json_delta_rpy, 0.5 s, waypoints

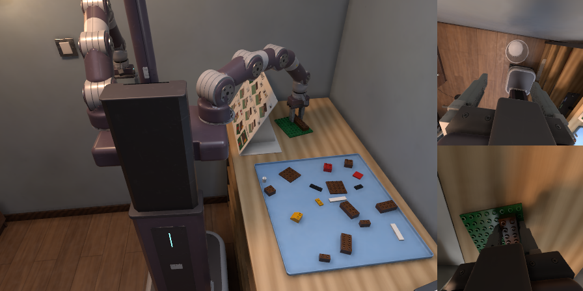R 421 -591 24, -1 -1 -100, 29 -96 0, 39. L 477 225 196, 0 0 -100, 0 -100 0, 94. Base. Camera -872 -178 886, 79 -1 -62, -4 -100 -4

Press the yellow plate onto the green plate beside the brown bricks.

{"right": {"position": {"x": -50.0, "y": 2.1, "z": 40.0}, "rotation": {"roll": 0.4, "pitch": 0.1, "yaw": -6.4}}, "left": {"position": {"x": -0.6, "y": 1.0, "z": 0.1}, "rotation": {"roll": -0.1, "pitch": -0.1, "yaw": 0.0}}, "base": {"forward": 0.3, "left": 0.0, "turn_left": 0.0}}
